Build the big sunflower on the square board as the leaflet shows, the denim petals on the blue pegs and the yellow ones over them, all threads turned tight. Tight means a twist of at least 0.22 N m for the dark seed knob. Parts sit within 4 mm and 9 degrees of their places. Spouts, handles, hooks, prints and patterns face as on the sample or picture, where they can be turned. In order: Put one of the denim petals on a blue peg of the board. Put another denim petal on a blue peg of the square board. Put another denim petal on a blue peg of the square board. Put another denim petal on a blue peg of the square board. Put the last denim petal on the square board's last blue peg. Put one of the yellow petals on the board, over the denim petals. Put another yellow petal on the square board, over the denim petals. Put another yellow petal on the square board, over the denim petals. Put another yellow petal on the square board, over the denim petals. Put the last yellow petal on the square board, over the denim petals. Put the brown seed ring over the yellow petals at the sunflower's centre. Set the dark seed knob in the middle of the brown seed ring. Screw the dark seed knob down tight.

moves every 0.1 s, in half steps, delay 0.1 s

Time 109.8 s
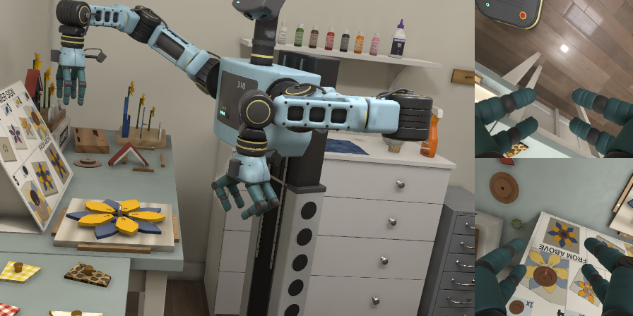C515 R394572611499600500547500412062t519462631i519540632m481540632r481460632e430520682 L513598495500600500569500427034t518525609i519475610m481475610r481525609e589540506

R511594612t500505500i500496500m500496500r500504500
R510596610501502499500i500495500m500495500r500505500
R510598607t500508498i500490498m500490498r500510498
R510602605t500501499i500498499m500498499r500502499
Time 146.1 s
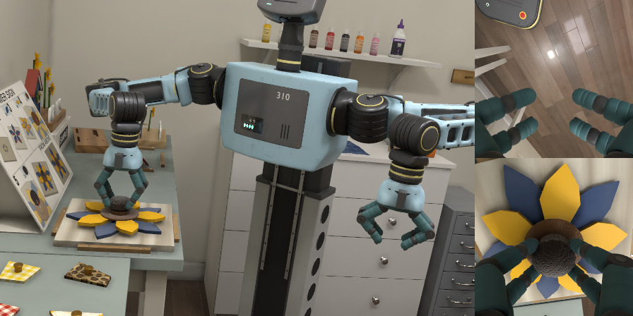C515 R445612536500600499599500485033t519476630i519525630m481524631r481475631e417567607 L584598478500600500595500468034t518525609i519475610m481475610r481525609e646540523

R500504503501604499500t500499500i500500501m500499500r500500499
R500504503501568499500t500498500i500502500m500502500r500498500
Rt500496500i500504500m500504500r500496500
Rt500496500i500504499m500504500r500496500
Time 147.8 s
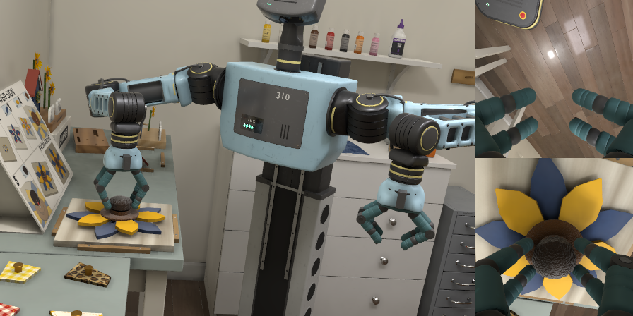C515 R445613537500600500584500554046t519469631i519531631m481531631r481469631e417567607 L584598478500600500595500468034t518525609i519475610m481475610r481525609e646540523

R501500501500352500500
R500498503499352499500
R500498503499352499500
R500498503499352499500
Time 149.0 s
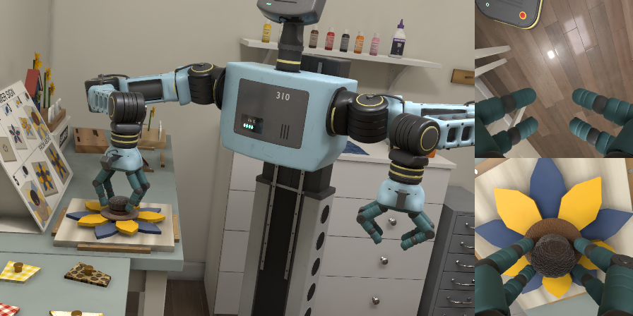C515 R445613537500600500400500506046t519469631i519531631m481531631r481469631e417564607 L584598478500600500595500468034t518525609i519475610m481475610r481525609e646540524

R501498501500352500500
R500498503499352499500
R500500503499352499500
R500500503500352500500
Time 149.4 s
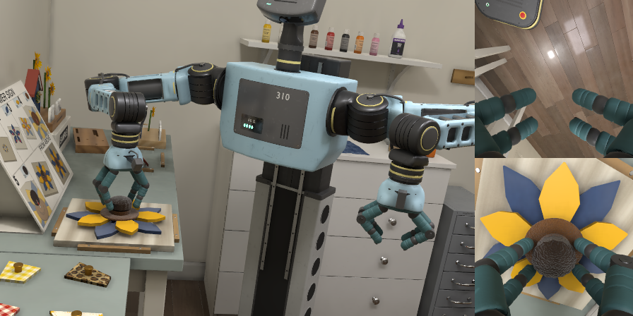C515 R445612536500600500428500430046t519469631i519531631m481531631r481469631e416563607 L584598478500600500595500468034t518525609i519475610m481475610r481525609e646540523

R500500503500356500500t500505500i500495500m500495501r500504501
R499498501500382500500
R499498501500414500500t500505500i500495500m500495500r500505500
R499498501500452500500t500506500i500494500m500494500r500505500
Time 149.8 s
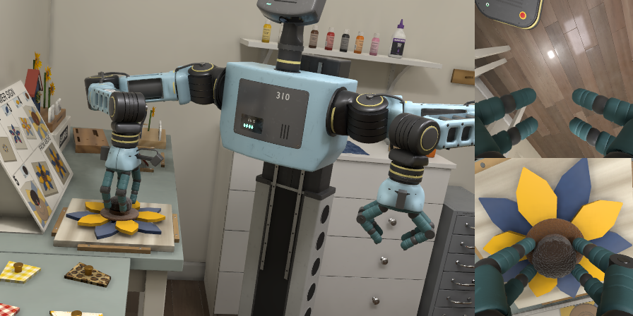C515 R445612537500600500490500401040t519472631i519529631m481528631r481471631e416562607 L584598478500600500595500468034t518525609i519475610m481475610r481525609e646540524

R500500503500476500500t500502500i500499500r500506500
Ri500498499m500498499r500502499
R500500503500498500500t499506498i500490497m500491497r500509498
Rt499510497i500483495m500485495r500514496
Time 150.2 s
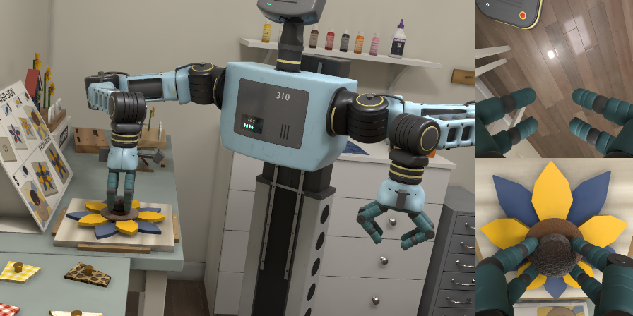C515 R445612537500600500512500401037t519474632i519528631m481526631r481474631e416562607 L584598478500600500595500468034t518525609i519475610m481475610r481525609e646540524

Ri500484496
R500498503500526500500
R500498503500570500500i500486496
R500498503500612500500
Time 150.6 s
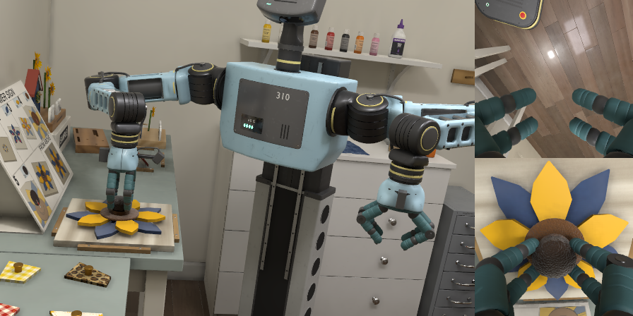C515 R445613537500600500499500400034t519476631i519526631m481525631r481476631e416563607 L584598478500600500595500468034t518525609i519475610m481475610r481525609e646540524

R500498503500636500500t500509497i500485496m500485496r500513496
R500498503500644500500t500511497i500483495m500483495r500515495
R500498503500648500500t500512496i500481494m500481494r500517494
R500498503499648501500t500513496i500480494m500480494r500518494
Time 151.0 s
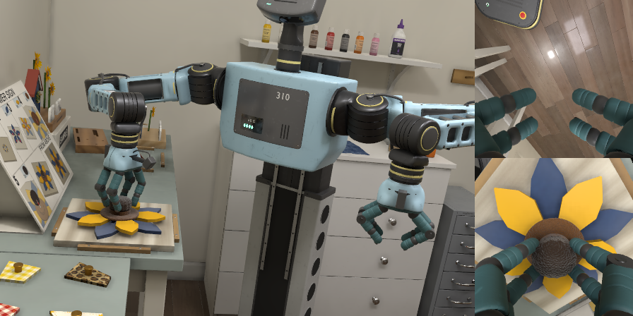C515 R445613537500600500429500430033t519476631i519525631m481524631r481476631e417564607 L584598478500600500595500468034t518525609i519475610m481475610r481525609e646540524

R500498503499648501500
R500498503499648501500
R500498503500648500500
R499498501500650500500
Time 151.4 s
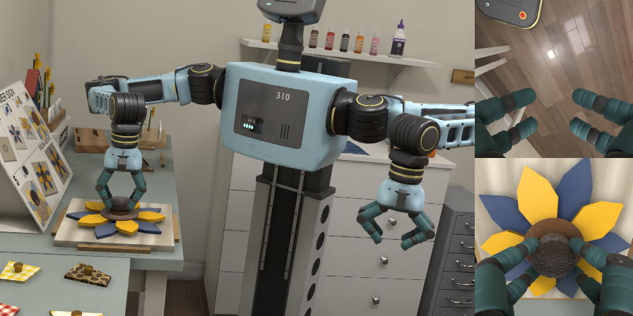C515 R445613537500600500400500495033t520476631i519525631m481524631r481476631e417565607 L584598478500600500595500468034t518525609i519475610m481475610r481525609e646540524

R499498501500650500500
R499498501500648500500e501502496
R500498503500648500500
R500498503500648500500
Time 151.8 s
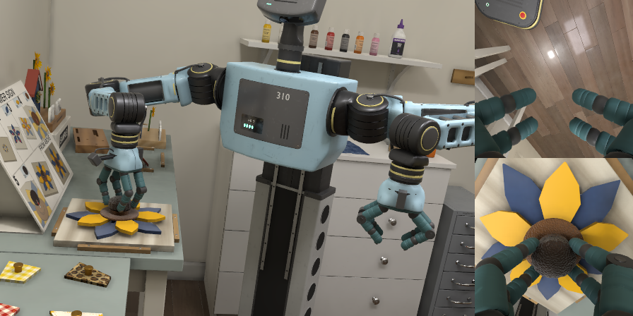C515 R445613537500600500429500571032t520476631i519525631m481524631r481476631e417566607 L584598478500600500595500468034t518525609i519475610m481475610r481525609e646540524

R500498503500650500500
R500498503501648501500
R500498503501648501500
R500498503501648501500
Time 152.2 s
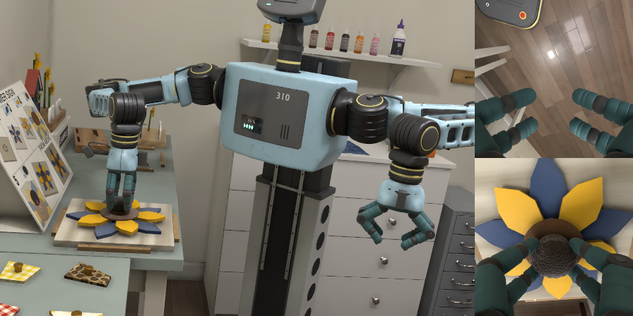C515 R445613536500600500505500600032t520476631i519525631m481524631r481476631e417567607 L584598478500600500595500468034t518525609i519475610m481475610r481525609e646540524

R500498503500648500500
R500498503500650500500
R500498503500650500500
R500498503500648500500
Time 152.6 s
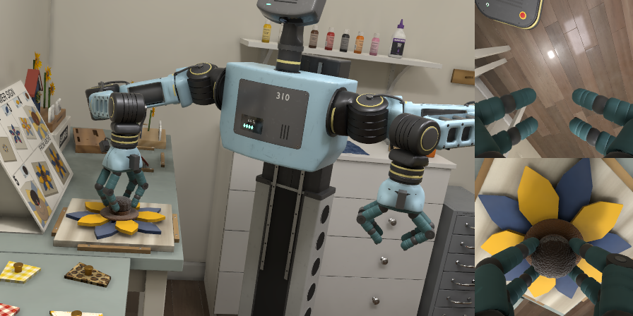C515 R445613536500600500584500555032t520476631i519525631m481524631r481476631e418570607 L584598478500600500595500468034t518525609i519475610m481475610r481525609e646540524

R500498503500648500500
R500498503500648500500
R500498503500648500500e503506497
R500498503500632500500t499506498i500490497m500490497r500509497
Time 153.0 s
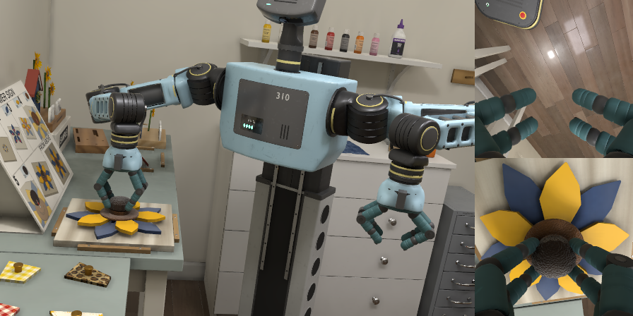C515 R445613536500600500597500475032t520476630i519525631m481524631r481476631e419571607 L584598478500600500595500468034t518525609i519475610m481475610r481525609e646540524

R500498503500602500500t500499500i500499500m500501500r500499500
R500498503500566500500t500498500i500502500m500502500r500498500
R500498503500536500500t500496500i500504500m500504500r500496500
Rt500495500i500506500m500506500r500494500
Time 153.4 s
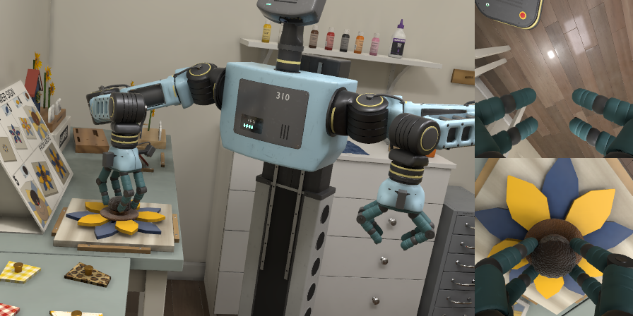C515 R445613536500600500575500434038t520473631i519527631m481526631r481473631e419572607 L584598478500600500595500468034t518525609i519475610m481475610r481525609e646540524

Rt499494500i500506500m500507500r500494500
Rt499496500i500503500m500505500
Rt499498500m500502500r500498500
hold
hold
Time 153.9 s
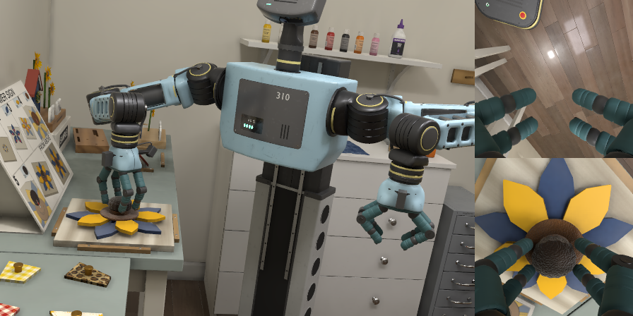C515 R445613536500600500573500432048t518468631i519532631m481532631r481468631e419572607 L584598478500600500595500468034t518525609i519475610m481475610r481525609e646540523

R500500503
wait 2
R500500503500474500500
R500500503500430500500
R500500503500388500500
R500498503500364500500
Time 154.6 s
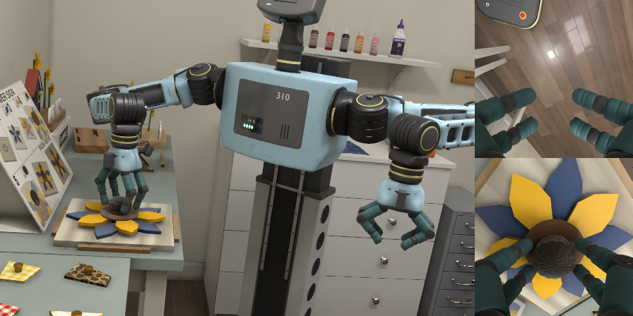C515 R445613537500600500590500456048t518468631i519532631m481532631r481468631e419571607 L584598478500600500595500468034t518525609i519475610m481475610r481525609e646540524

R500498503500356500500
R500498503500352500500
R500498503500352500500
R500498503500352500500
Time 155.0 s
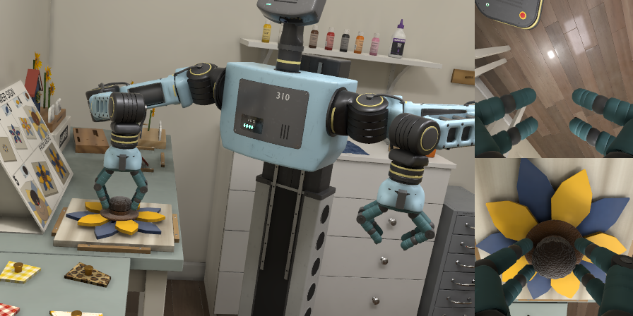C515 R445613537500600500593500536048t518468631i519532631m481532631r481468631e418570607 L584598478500600500595500468034t518525609i519475610m481475610r481525609e646540524

R500500503500352500500
R501500501500352500500
R500498500499352499500
R500498500499352499500
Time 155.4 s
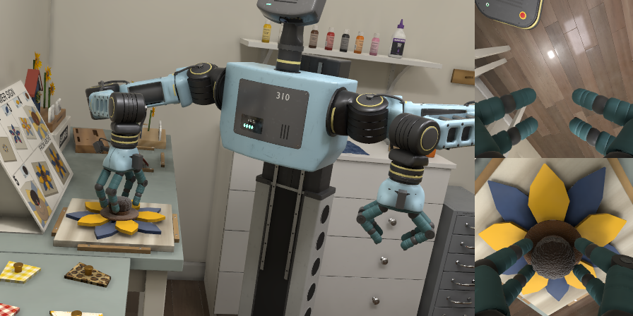C515 R445613537500600500546500589048t518468631i519532631m481532631r481468631e418569607 L584598478500600500595500468034t518525609i519475610m481475610r481525609e646540524

R500498503499352499500
R500500503500350500500
R500500503500350500500
R500498503500352500500
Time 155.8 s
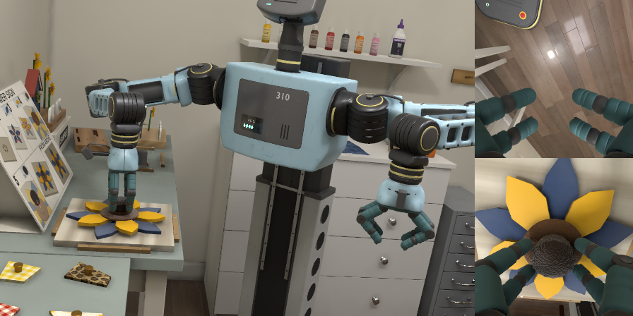C515 R445613537500600500464500593048t518468631i519532631m481532631r481468631e418567607 L584598478500600500595500468034t518525609i519475610m481475610r481525609e646540524

R500498503499352499500
R500498503499352499500
R500498503499352499500
R500500503500352500500
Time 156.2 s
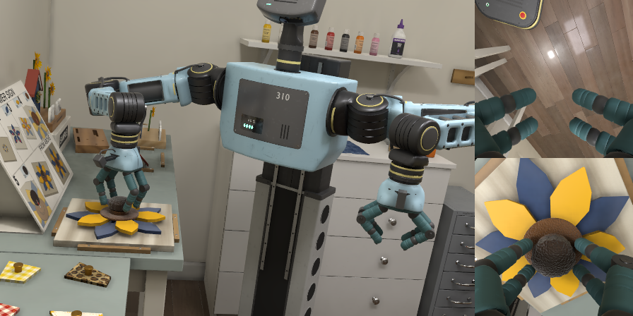C515 R445613537500600500404500526048t518468631i519532631m481532631r481468631e417566607 L584598478500600500595500468034t518525609i519475610m481475610r481525609e646540524

R500500503500352500500
R499500501500352500500
R499498501499352499500
R499498501499352499500
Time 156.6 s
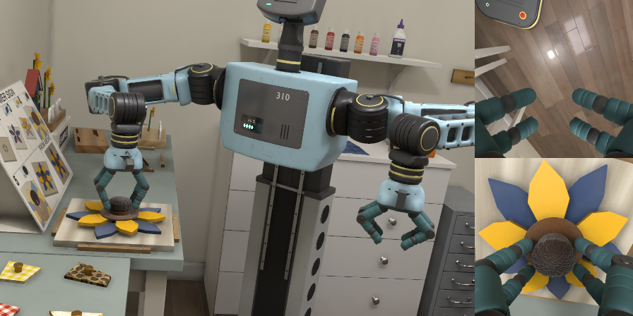C515 R445613537500600500410500456048t518468631i519532631m481532631r481468631e417565607 L584598478500600500595500468034t518525609i519475610m481475610r481525609e646540524

R501498501499350499500
R501500501500350500500
R501500501500368500500t500510500i500490500m500490500r500510500
R500498503500398500500t500503500i500494499m500494499r500506499
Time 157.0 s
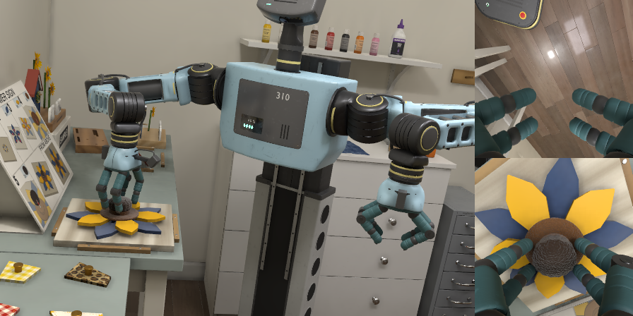C515 R445613537500600500482500402045t518470631i519531631m481531631r481469631e417564607 L584598478500600500595500468034t518525609i519475610m481475610r481525609e646540524

R500498503500434500500t500503500i500496500m500496500r500504500
Rt500499500m500501500r500505500
R500500503500486500500
hold
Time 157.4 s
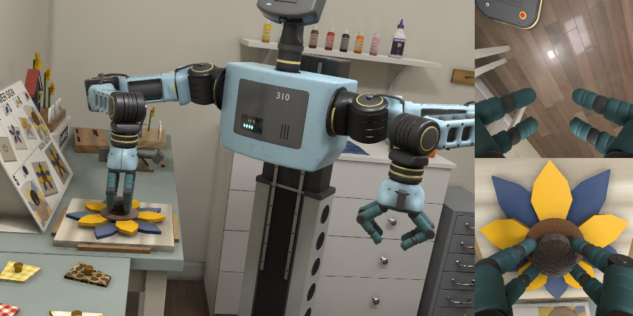C515 R445613537500600500510500401039t518472631i519528631m481527631r481475631e417564608 L584598478500600500595500468034t518525609i519475610m481475610r481525609e646540524

Rt500504500i500494499m500494499r500505499
Rt500509498i500486496m500486496r500512496
Rt500513497i500478494m500479494r500519494
R501500501500508500500r500519493
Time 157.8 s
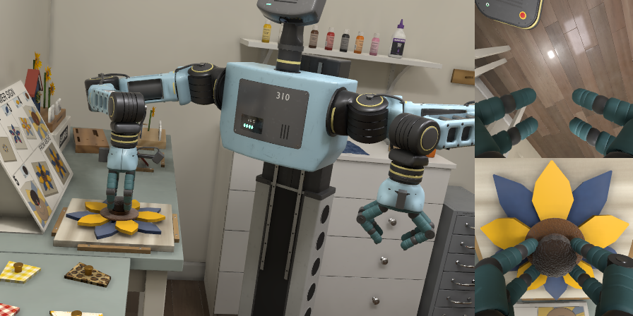C515 R445613537500600500511500401035t519475630i519526631m481525630r481476631e417564607 L584598478500600500595500468034t518525609i519475610m481475610r481525609e646540523

R500498503500546500500
R500498503500592500500i500481494
R500498503500626500500
R500498503500642500500
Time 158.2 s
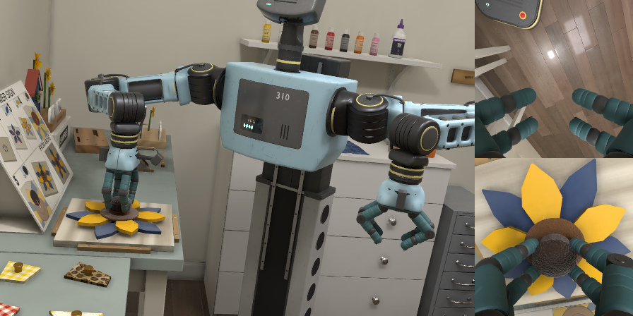C515 R445613537500600500482500402034t519475630i519525631m481524630r481476631e417564607 L584598478500600500595500468034t518525609i519475610m481475610r481525609e646540524

R500498503500646500500
R500498503500648500500
R500498503499648501500
R500498503500650503500
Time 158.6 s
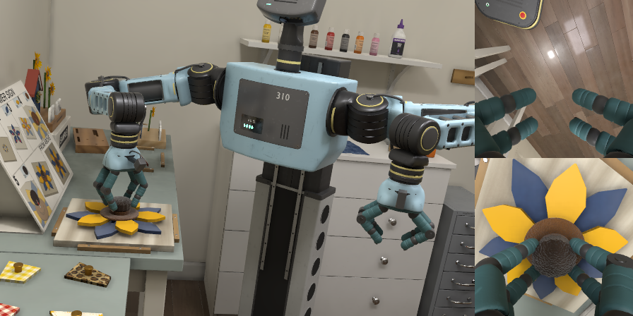C515 R445613537500600500416501446034t519475630i519525631m481524630r481476631e417565608 L584598478500600500595500468034t518525609i519475610m481475610r481525609e646540524

R500500503501650501500
R499500501500650500500
R499498501500648500500
R499498501500648500500
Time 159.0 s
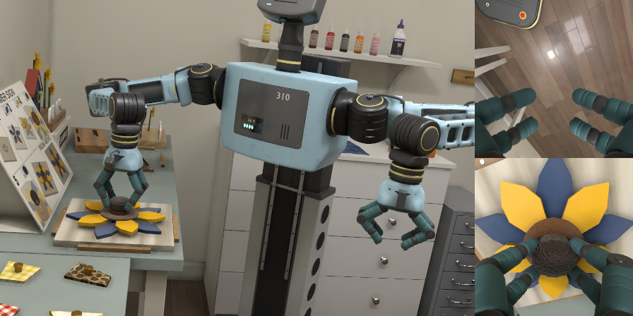C515 R445613537500600500404500526033t519475630i519525631m481524630r481476631e417567607 L584598478500600500595500468034t518525609i519475610m481475610r481525609e646540524

R499498501500648500500
R499500501500648500500
R500500503501648501500
R500500503501648501500e500504500
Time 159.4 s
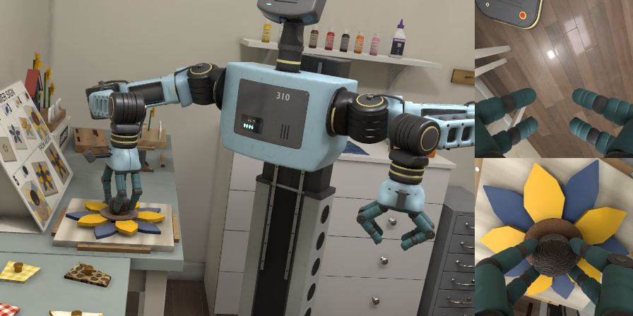C515 R445613536501600500455500589033t519475630i519525631m481524630r481476631e418569607 L584598478500600500595500468034t518525609i519475610m481475610r481525609e646540523

R499498504501650501500
R499498504500650500500
R499500504500650500500
R499500504500648500500
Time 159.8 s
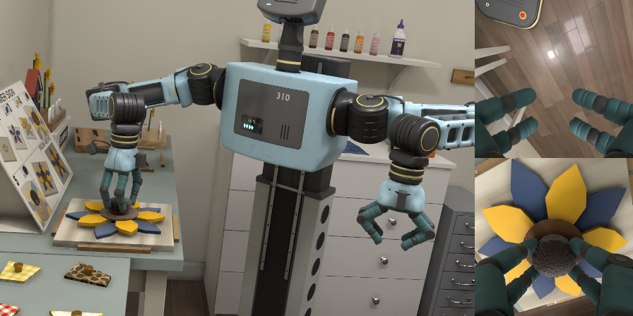C515 R445613536500600500546500589033t519475630i519525631m481524630r481476631e418570607 L584598478500600500595500468034t518525609i519475610m481475610r481525609e646540524

R499500504500648500500
R500498503500648500500
R500500503500648500500
R501500504500648500500
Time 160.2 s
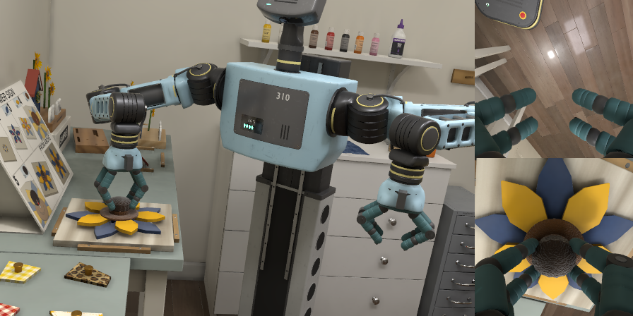C515 R445613536500600500593500536033t519475630i519525631m481524630r481476631e419571607 L584598478500600500595500468034t518525609i519475610m481475610r481525609e646540524

R501500504500648500500
R501500504501644499500t500508498i500486496m500487496r500514496
R501498504501618499500t500503499i500495499m500496499r500505499
R501498504500586500500t500499500i500501500m500501500r500499500
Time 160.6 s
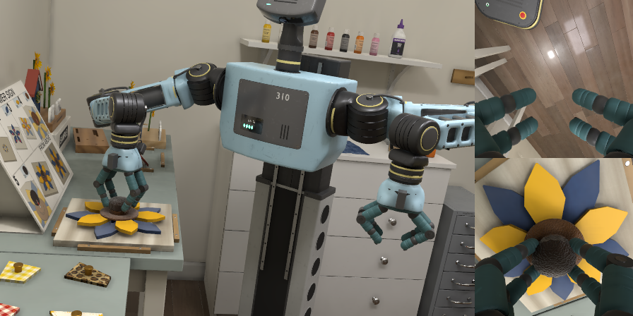C515 R445613536500600500586500449034t519475630i519525631m481525630r481476631e420574607 L584598478500600500595500468034t518525609i519475610m481475610r481525609e646540524

R501498504500548500500t500497500i500503500m500503500r500497500
Rt500495500i500505500m500505500r500495500
hold
R500500503500502500500t500498500
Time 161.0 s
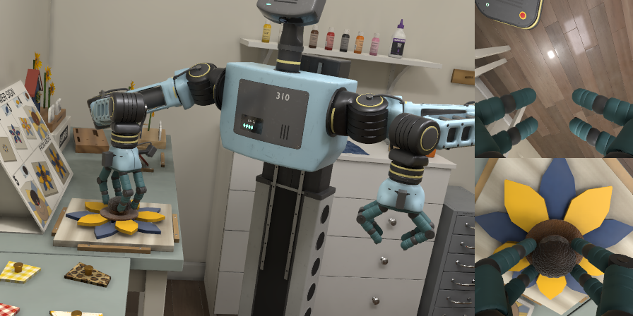C515 R445613537500600500574500432043t519471630i519529631m481529631r481472631e420575607 L584598478500600500595500468034t518525609i519475610m481475610r481525609e646540524

Rt500499500r500497500
R500500500m500501500
Rt500499500
R501500501500476500500i500501500
R500500503500430500500m500501500
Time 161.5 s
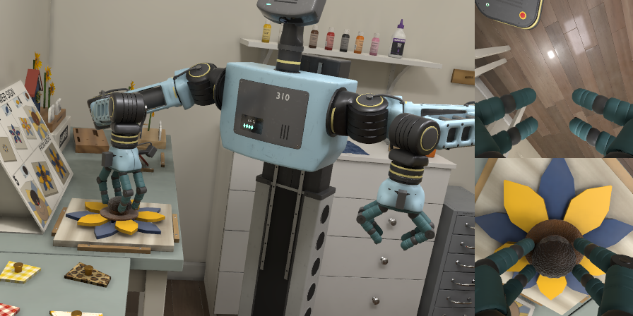C515 R445613537500600500574500432045t519470630i519531631m481530631r481469631e420575607 L584598478500600500595500468034t518525609i519475610m481475610r481525609e646540524

R500500503499388499500
R499498501499364499500
R499498501500356500500
R501498501500354500500
